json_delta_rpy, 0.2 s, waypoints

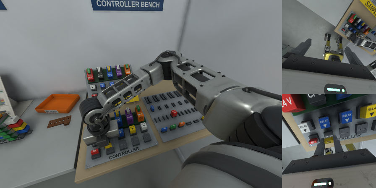R 348 -53 53, 0 0 -100, -31 -95 0, 28. L 365 174 472, 0 0 -100, 0 -100 0, 110. Base. Head -36 38. Camera 110 -50 477, 64 -46 -62, -58 -81 0

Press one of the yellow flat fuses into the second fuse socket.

{"right": {"position": {"x": 0.0, "y": 0.0, "z": -3.0}, "rotation": {"roll": 0.0, "pitch": -0.2, "yaw": 0.0}, "grip": 0.01}, "left": {"position": {"x": -0.1, "y": -0.1, "z": 0.2}}, "base": {"forward": -0.2, "left": 0.0, "turn_left": 0.0}}
